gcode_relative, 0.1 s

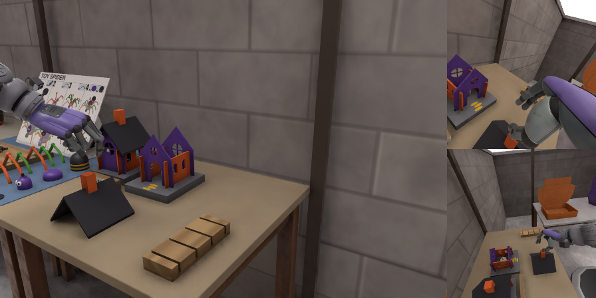R 554 -373 945, 34 -20 -92, -11 -98 17, 34, tips 15 23 122, 24 72 123, 6 72 123, -8 31 78, -18 32 71. Base. Camera -149 -780 1192, 94 14 -31, 14 -99 -1

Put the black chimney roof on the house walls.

G91 G1 X-5.2 Y2.6 Z-4.7 A1.8 B-1.2 C-3.0 S34.6
